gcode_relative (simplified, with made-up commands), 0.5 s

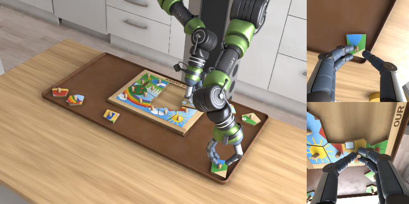R 294 104 52, -6 1 -100, -100 -5 6, 1, tips 0 -11 145, 12 8 147, -12 6 147. L 530 337 53, 0 0 -100, -20 98 0, 20, tips 0 19 145, 12 -18 146, -12 -18 146. Base. Camera 1420 594 963, -68 -40 -61, -53 85 4

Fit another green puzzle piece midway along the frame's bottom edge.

T1 G91 G1 X-0.4 Y-0.6 Z-4.2 A0.4 B0.5 C0.6 S0.0
T1 M100 (index) 0.0 -1.5 -0.3
T2 G91 G1 X1.1 Y-1.4 Z-19.6 A0.0 B0.0 C0.0 S8.1
T2 M100 (thumb) 0.0 -5.8 -0.2
T2 M100 (index) 0.0 6.9 -0.4
T2 M100 (middle) 0.0 8.1 0.2
